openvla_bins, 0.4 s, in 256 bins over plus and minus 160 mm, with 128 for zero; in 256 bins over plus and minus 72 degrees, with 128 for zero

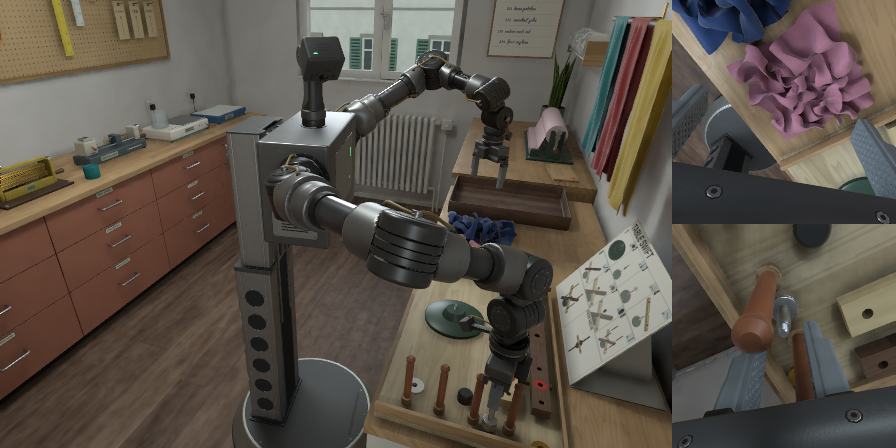R 317 342 853, 0 89 45, 55 -38 75, 30. L 506 -153 1448, 0 89 45, 42 41 -81, 110. Base. Camera 789, 0 -89 -45

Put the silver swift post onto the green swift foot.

128 132 130 128 128 128 70 128 128 128 128 128 128 255 128 128 128
